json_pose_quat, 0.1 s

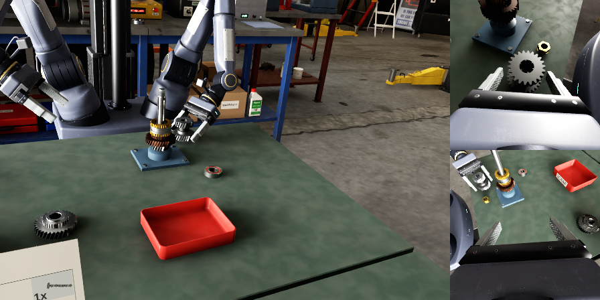R 442 -263 971, 26 72 -64, 94 -34 0, 105. L 340 119 825, 25 -72 -65, -94 -34 0, 93. Base. Camera 1486 -346 1362, -79 43 -43, 43 90 10
{"right": {"position": [0.442, -0.263, 0.971], "rotation": [0.243, -0.742, -0.520, -0.347], "gripper": 0.105}, "left": {"position": [0.340, 0.119, 0.825], "rotation": [0.244, 0.742, -0.522, 0.343], "gripper": 0.093}, "base": [0.000, 0.000, 0.000]}

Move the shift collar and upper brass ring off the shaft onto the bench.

{"left": {"position": [0.340, 0.119, 0.829], "rotation": [0.245, 0.741, -0.523, 0.343]}}
